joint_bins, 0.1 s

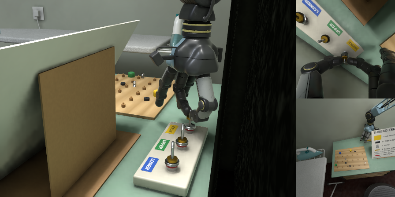R joints 18 55 32 89 -38 47 -95, 802 41 823, 0 -1 -100, -57 82 -1, 10, tips 0 -20 158, 30 106 170, 0 13 161, -30 105 171. Torso joints 496. Camera 843 -566 1077, -21 92 -34, 97 23 2

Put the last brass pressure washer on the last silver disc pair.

128 128 128 128 128 128 128 0 128 128 128 128 128 128 128 128 128 128 128 128 128
